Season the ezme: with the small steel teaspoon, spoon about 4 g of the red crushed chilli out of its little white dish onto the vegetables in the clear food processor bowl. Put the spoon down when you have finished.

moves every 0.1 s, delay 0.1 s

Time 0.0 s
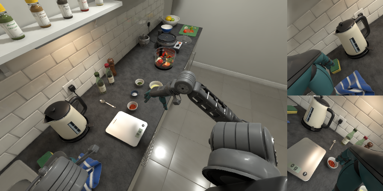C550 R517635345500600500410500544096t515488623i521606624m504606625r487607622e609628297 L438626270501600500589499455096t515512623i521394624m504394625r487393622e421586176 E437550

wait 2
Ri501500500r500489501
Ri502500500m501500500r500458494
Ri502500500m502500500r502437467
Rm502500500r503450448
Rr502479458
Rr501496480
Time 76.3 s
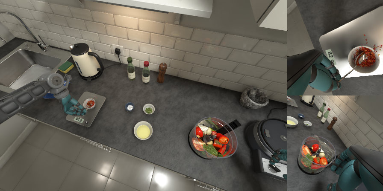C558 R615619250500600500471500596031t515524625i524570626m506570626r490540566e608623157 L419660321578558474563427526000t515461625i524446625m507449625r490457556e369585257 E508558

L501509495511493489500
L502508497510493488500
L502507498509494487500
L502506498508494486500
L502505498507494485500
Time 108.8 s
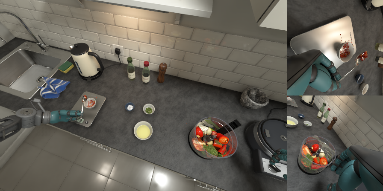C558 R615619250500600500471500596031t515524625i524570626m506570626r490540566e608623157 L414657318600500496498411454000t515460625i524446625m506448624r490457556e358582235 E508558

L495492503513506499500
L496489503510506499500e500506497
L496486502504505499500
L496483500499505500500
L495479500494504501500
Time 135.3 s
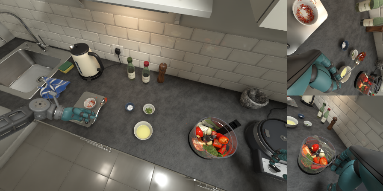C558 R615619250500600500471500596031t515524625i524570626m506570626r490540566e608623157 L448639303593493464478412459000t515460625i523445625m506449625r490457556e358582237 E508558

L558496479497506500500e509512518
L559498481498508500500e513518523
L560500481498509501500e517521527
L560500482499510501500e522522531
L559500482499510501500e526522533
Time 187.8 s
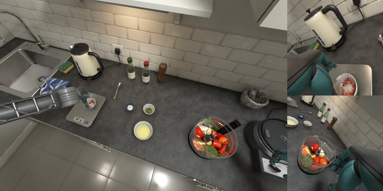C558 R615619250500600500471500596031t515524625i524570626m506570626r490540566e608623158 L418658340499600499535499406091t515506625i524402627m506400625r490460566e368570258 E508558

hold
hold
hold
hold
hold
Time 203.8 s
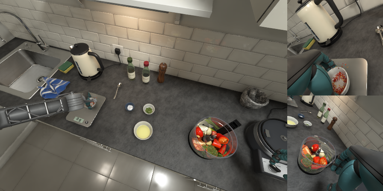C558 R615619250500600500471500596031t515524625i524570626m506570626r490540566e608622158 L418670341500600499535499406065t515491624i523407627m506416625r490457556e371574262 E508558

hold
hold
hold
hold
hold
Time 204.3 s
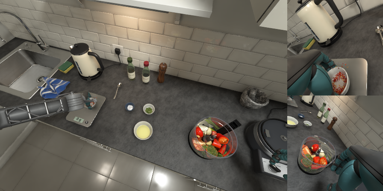C558 R615619250500600500471500596031t515524625i524570626m506570626r490540566e608622158 L418670341500600499535499406065t515491624i523407627m506416625r490457556e371574262 E508558

hold
hold
hold
hold
hold
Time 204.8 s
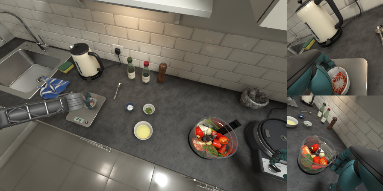C558 R615619250500600500471500596031t515524625i524570626m506570626r490540566e608622158 L418670341500600499535499406065t515491624i523407627m506416625r490457556e371574262 E508558

hold
hold
hold
hold
Lt501488500
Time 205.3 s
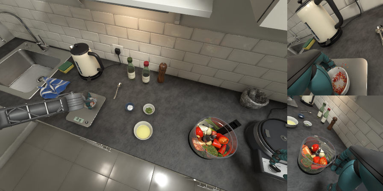C558 R615619250500600500471500596031t515524625i524570626m506570626r490540566e608622158 L418670341500600499535499406065t515491624i523407627m506416625r490457556e371574262 E508558

hold
hold
hold
hold
hold
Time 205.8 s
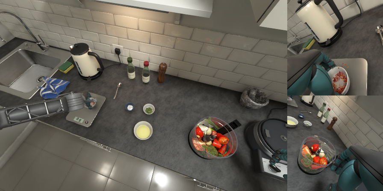C558 R615619250500600500471500596031t515524625i524570626m506570626r490540566e608622158 L418670341500600499535499406064t516490625i523407627m506416625r490457556e371574262 E508558

hold
Lt498488499
hold
hold
hold
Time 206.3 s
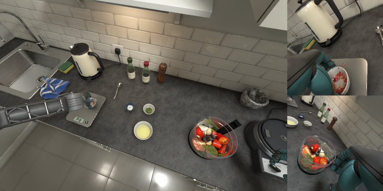C558 R615619250500600500471500596031t515524625i524570626m506570626r490540566e608622158 L418670341500600499535499406064t515490624i523407627m506416625r490457556e371574262 E508558

hold
hold
hold
hold
hold
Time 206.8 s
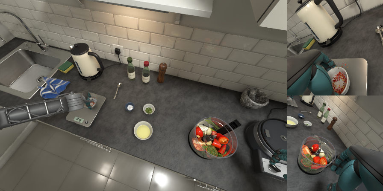C558 R615619250500600500471500596031t515524625i524570626m506570626r490540566e608622158 L418670341500600499535499406064t515490624i523407627m506416625r490457556e371574262 E508558

hold
hold
hold
hold
hold
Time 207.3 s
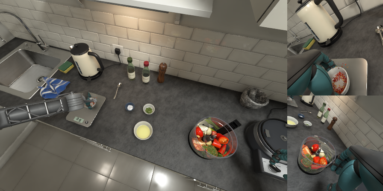C558 R615619250500600500471500596031t515524625i524570626m506570626r490540566e608622158 L418670341500600499535499406064t515490624i523407627m506416625r490457556e371574262 E508558

hold
hold
hold
hold
hold
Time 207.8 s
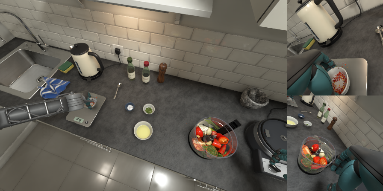C558 R615619250500600500471500596031t515524625i524570626m506570626r490540566e608622158 L418670341500600499535499406064t515490624i523407627m506416625r490457556e371574262 E508558

hold
hold
hold
hold
hold
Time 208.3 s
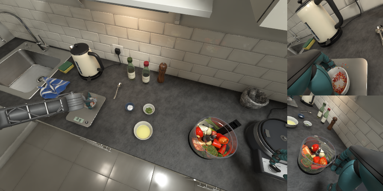C558 R615619250500600500471500596031t515524625i524570626m506570626r490540566e608622158 L418670341500600499535499406064t515490624i523407627m506416625r490457556e371574262 E508558

hold
hold
hold
hold
hold
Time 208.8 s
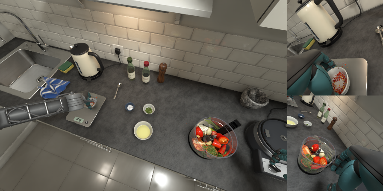C558 R615619250500600500471500596031t515524625i524570626m506570626r490540566e608622158 L418670341500600499535499406064t515490624i523407627m506416625r490457556e371574262 E508558

hold
hold
hold
hold
hold
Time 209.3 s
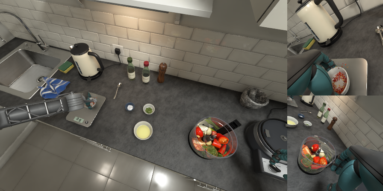C558 R615619250500600500471500596031t515524625i524570626m506570626r490540566e608622158 L418670341500600499535499406064t515490624i523407627m506416625r490457556e371574262 E508558

hold
hold
hold
hold
hold
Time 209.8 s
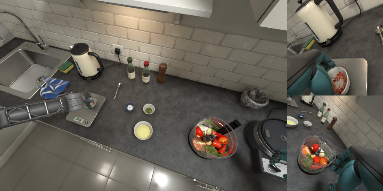C558 R615619250500600500471500596031t515524625i524570626m506570626r490540566e608622158 L418670341500600499535499406064t515490624i523407627m506416625r490457556e371574262 E508558

hold
hold
hold
hold
hold
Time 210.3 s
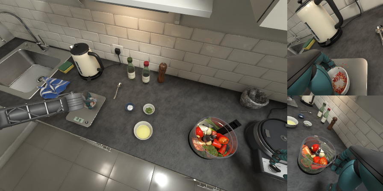C558 R615619250500600500471500596031t515524625i524570626m506570626r490540566e608622158 L418670341500600499535499406064t515490624i523407627m506416625r490457556e371574262 E508558

hold
L500499500
L501497500
L502494500
L505493499
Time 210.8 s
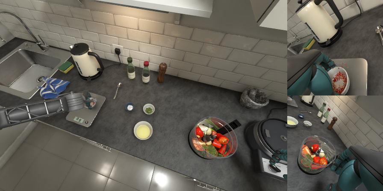C558 R615619250500600500471500596031t515524625i524570626m506570626r490540566e608622158 L419669341499600499535499406064t515490624i523407627m506416625r490457556e371574262 E508558

L510493498
L517494497
L524495497e509498511
L528498496e513498515
L531499495e514498516
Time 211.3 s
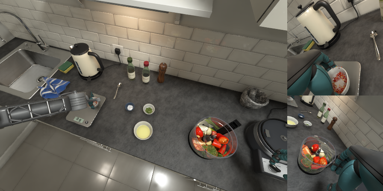C558 R615619250500600500471500596031t515524625i524570626m506570626r490540566e608623158 L425666340500600499535499406064t515490624i523407627m506416625r490457556e373573264 E508558

L532500494
L533499495
L532499496
L528502496
L523505496
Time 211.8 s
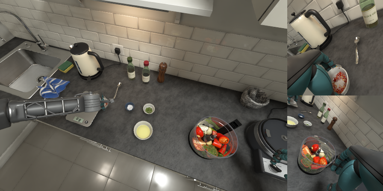C558 R615618250500600500471500596031t515524625i524570626m506570626r490540566e609622158 L443665337499600499535499406064t515490624i523407627m506416625r490457556e382573274 E508558

L516508497
L511510498
L505511499
L502510500
L501508500
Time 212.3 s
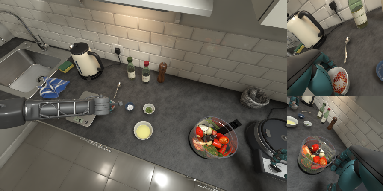C558 R615618250500600500471500596031t515524625i524570626m506570626r490540566e609622158 L450670336499600499535499406064t515490624i523407627m506416625r490457556e387577277 E508558

L501505500e503499502
L500502500
hold
hold
hold
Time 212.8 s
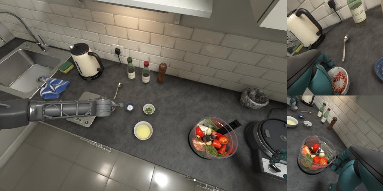C558 R615619250500600500471500596031t515524625i524570626m506570626r490540566e608623158 L450673335499600499535499406064t515490624i523407627m506416625r490457556e388577277 E508558

hold
hold
hold
hold
hold
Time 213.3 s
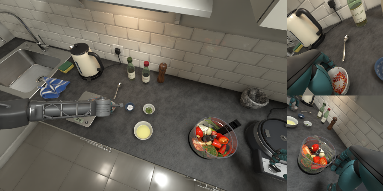C558 R615619250500600500471500596031t515524625i524570626m506570626r490540566e608622158 L450672335499600499535499406064t515490624i523407627m506416625r490457556e388577277 E508558

hold
hold
hold
hold
hold
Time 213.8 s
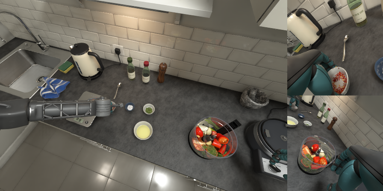C558 R615619250500600500471500596031t515524625i524570626m506570626r490540566e608622158 L450672335499600499535499406064t515490624i523407627m506416625r490457556e388577277 E508558

hold
hold
hold
hold
hold
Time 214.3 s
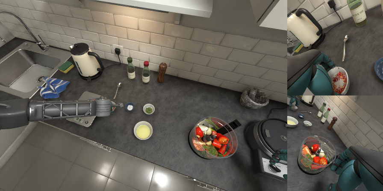C558 R615619250500600500471500596031t515524625i524570626m506570626r490540566e608622158 L450672335499600499535499406064t515490624i523407627m506416625r490457556e388577277 E508558

hold
hold
hold
hold
L500502500
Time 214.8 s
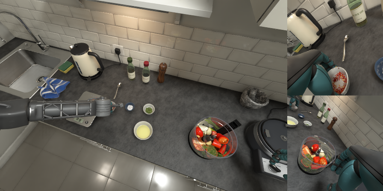C558 R615619250500600500471500596031t515524625i524570626m506570626r490540566e608622158 L450672335499600499535499406064t515490624i523407627m506416625r490457556e388577277 E508558

L500504500
L500504500
L500504500
L500503500
L500502500
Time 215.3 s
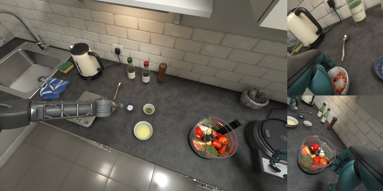C558 R615619250500600500471500596031t515524625i524570626m506570626r490540566e608622158 L450674335499600499535499406064t515490624i523407627m506416625r490457556e388578277 E508558

hold
L500501500
hold
hold
hold
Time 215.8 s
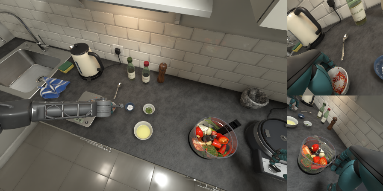C558 R615619250500600500471500596031t515524625i524570626m506570626r490540566e608623158 L450674336499600499535499406065t515491624i523407627m506416625r490457556e388578277 E508558

hold
hold
hold
hold
hold
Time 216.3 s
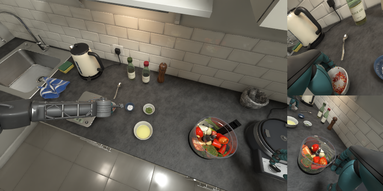C558 R615619250500600500471500596031t515524625i524570626m506570626r490540566e608623158 L450674336499600499535499406065t515491624i523407627m506416625r490457556e388578277 E508558

hold
hold
hold
hold
hold
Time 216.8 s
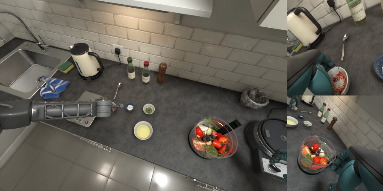C558 R615619250500600500471500596031t515524625i524570626m506570626r490540566e608623158 L450674336499600499535499406064t515491624i523407627m506416625r490457556e388578277 E508558

hold
hold
hold
hold
hold
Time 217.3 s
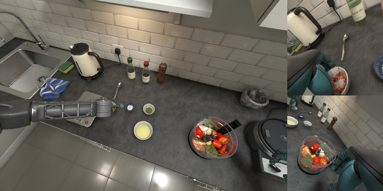C558 R615619250500600500471500596031t515524625i524570626m506570626r490540566e608623158 L450674336499600499535499406064t515491624i523407627m506416625r490457556e388578277 E508558

hold
hold
Lt500492500m500508498
Lt500498500m500502500
Lt500502500i500498500m500498500
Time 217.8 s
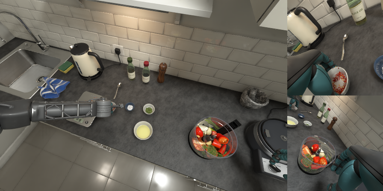C558 R615619250500600500471500596031t515524625i524570626m506570626r490540566e608623158 L450674336499600499535499406065t515491624i523407627m506416625r490457556e388578277 E508558

Lt500503500i500496500m500497500
Lt500509500i500494499m500491500r500500501
Lt500511500i500494498m500488500r500502505
L500500500i500497499m500491500r500503506
Li500500499r500502507
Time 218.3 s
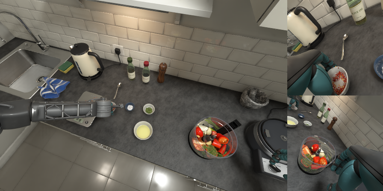C558 R615619250500600500471500596031t515524625i524570626m506570626r490540566e608622158 L450675335499600499535499406085t515501625i523400626m506404625r490459559e388579277 E508558

Li500504500r500501505
hold
Lr500500502
hold
L500499500
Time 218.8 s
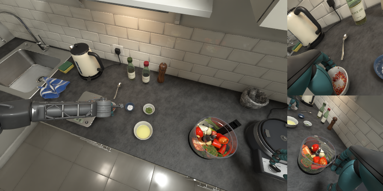C558 R615619250500600500471500596031t515524625i524570626m506570626r490540566e608623158 L450675335499600499535499406086t515504624i523403626m506403625r490460565e388579277 E508558

L500497500
L500493500
L500487500
L501483501
L502481503498498500500
